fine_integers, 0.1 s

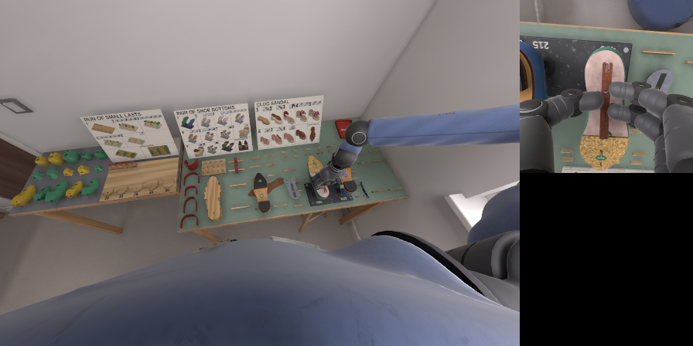R 500 -335 135, 1 0 -100, -14 99 0, 5, tips 0 -15 158, 15 12 161, -15 12 160. Base. Camera 122 -9 944, 49 0 -87, -1 -100 0
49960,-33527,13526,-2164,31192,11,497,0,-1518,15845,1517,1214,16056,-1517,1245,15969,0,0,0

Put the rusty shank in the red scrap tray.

49950,-33539,14392,-2175,31220,-9,0,0,-1251,15685,1517,916,15879,-1517,1072,15901,-3,2,1
